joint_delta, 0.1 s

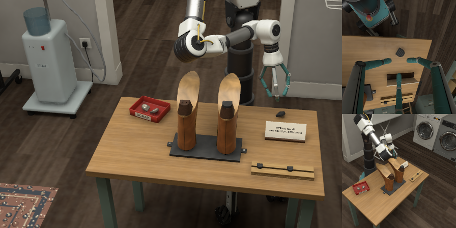R joints 52 33 -109 134 24 -88 80, 325 -9 110, 25 7 -97, 85 47 25, 52, tips 0 -32 199, 28 17 200, -28 16 199. Torso joints 468. Base. Camera 1676 -1037 1244, -75 30 -59, 40 92 -4

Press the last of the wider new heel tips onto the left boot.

R435518460446336596520499i500500500m500500500 B500500500
